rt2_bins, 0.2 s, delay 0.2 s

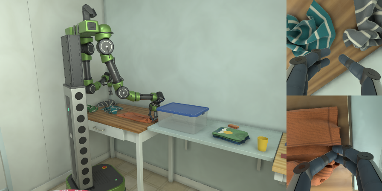R 502 -248 802, -1 3 -100, 27 -96 -3, 0, tips 0 -3 141, 12 5 144, -12 5 144. L 420 459 951, 9 3 -100, 49 87 7, 16, tips 0 17 146, 12 -16 147, -12 -16 146. Base. Camera -574 -1734 1400, 54 82 -20, 83 -55 -2

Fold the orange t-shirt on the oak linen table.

0 129 126 128 128 128 128 215 128 126 128 128 129 128 128 130 128 128 128 128 128 128 128 223 128 128 128 128 128 128 128 128 128 128 128 128
